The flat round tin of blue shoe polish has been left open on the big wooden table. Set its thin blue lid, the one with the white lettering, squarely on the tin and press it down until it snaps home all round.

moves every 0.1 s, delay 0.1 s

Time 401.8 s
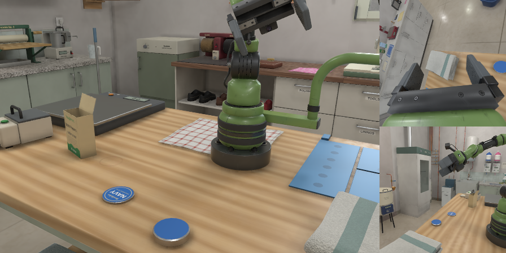C519 R533506384509551414409540514094

hold
R497503501501500500500
R493508504502501500500
R486517508505502499500
R478526512507503498500
R469536517509504497500
R462543521510506496500
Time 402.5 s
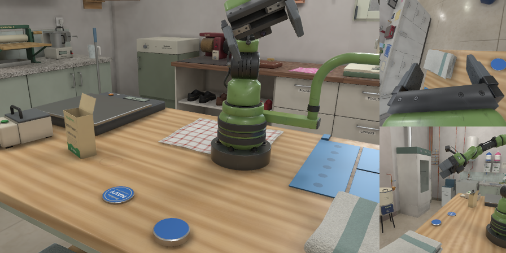C519 R530510386508554416410540517094

R457548524510508494500
R455550525509510493500
R454550526508511492500
R453550526506512491500
R453550526505513491500
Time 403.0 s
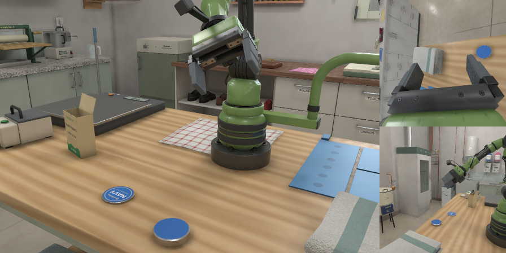C519 R514528394505563423416544531094

R452549526503515491500
R452549526501516493500
R452549526500517494500
R452549526499517497500
R451549526499518499500
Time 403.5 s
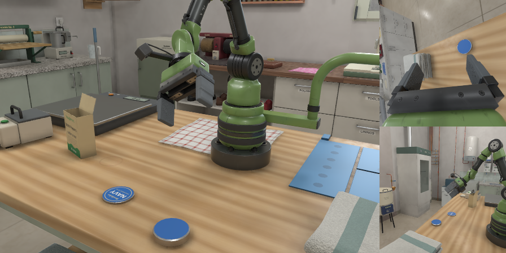C519 R496547404498566425429552547094

R451549525499518503500
R451550525499517507500
R452549524501516512500
R454547522503515516500
R459544520506513519500
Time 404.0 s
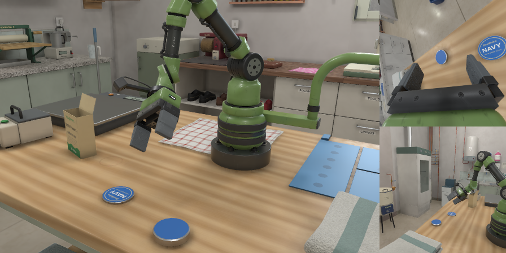C519 R477566414479564426440551561094

R465540517508510521500
R471536513510508521500
R476531510511505521500
R481526507512503520500
R486522505512502519500
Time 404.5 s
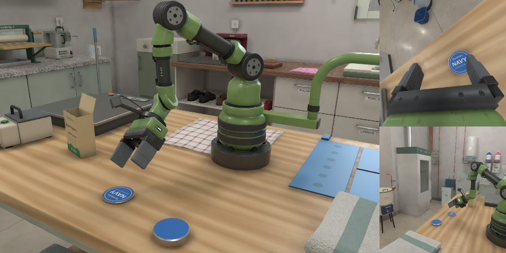C519 R464581421453561436438529573094

R490517503512501516500
R494514501510501513500
R496509501508500509500
R497507500505500507500
R498504500503500504500
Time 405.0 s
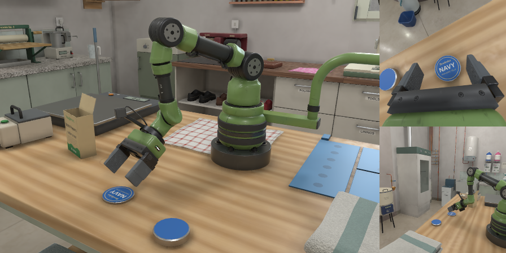C519 R460588422440559446436505577094

R499502500502500502500
hold
R500500500
hold
hold
R498505498
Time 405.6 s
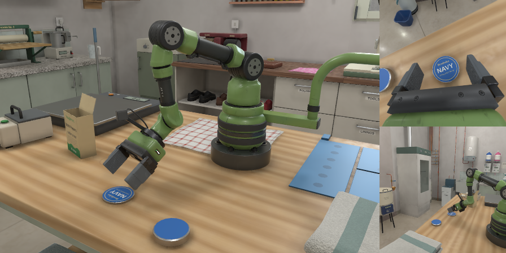C519 R459589422438558448436500577094

R495509497
R493516495
R493519495
R494519496
R496516497
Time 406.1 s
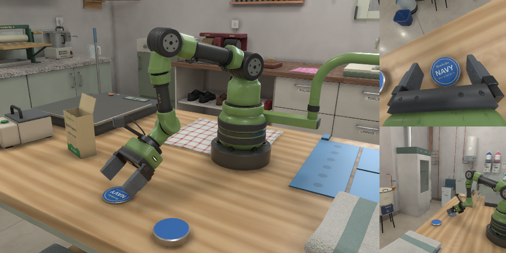C519 R457594421438558448436500577094

R498512498
R499508499
hold
hold
hold
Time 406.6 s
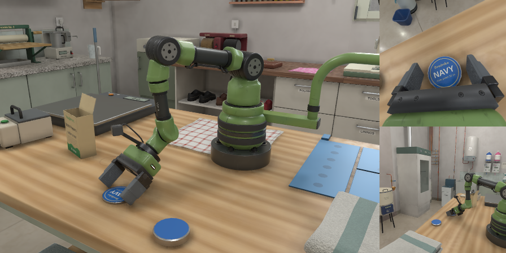C519 R456598420438558448436500577094

R500500500500500500478
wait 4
R500500500500500500497
hold
hold
R500496500
R501491499500499500500
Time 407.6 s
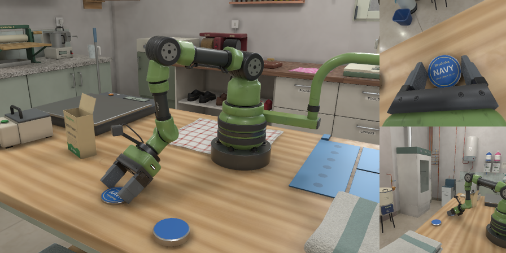C519 R456598420438558448436500577074

R505484495500498500500
R510478489500496500500
R519476479500492500500
R527476470500488500500
R537481462500484500500
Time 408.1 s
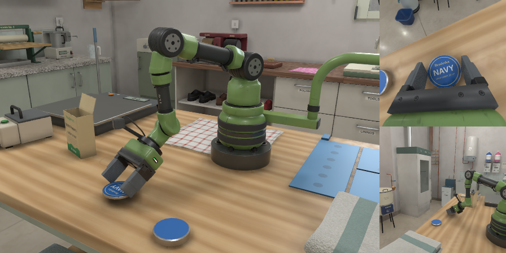C519 R459592417439558446433500575074

R544487457500482500500
R549494456500481500500
R552500456500480500500
R551504460499481500500
R548507465499482500500
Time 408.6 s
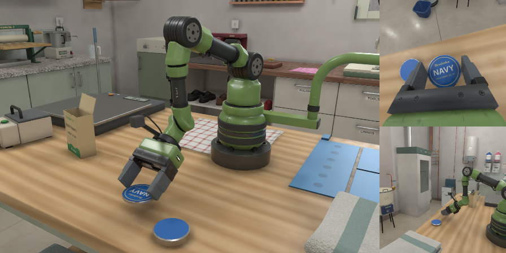C519 R475587402453558434418500558074

R541508471499485500500
R534509478500488500500
R525507484500491500500
R517506489500494500500
R511504494
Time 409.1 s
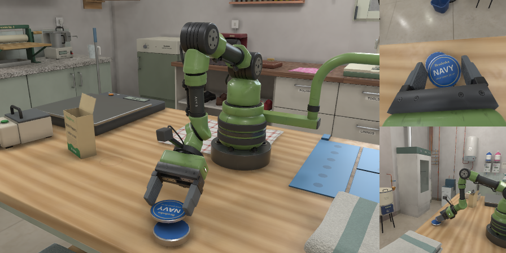C519 R490590390467558426409500541074

R506503497500498500500
hold
R501500499
hold
hold
hold
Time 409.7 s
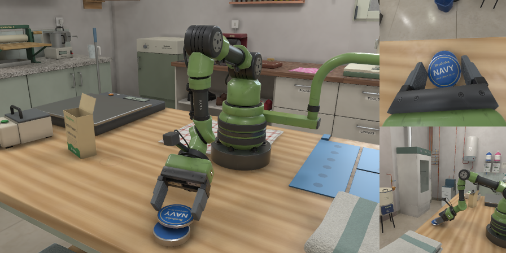C519 R493591389469558424407500538074

R498500497
R497500493
R495501489
R495502487
R495504488
R497506491
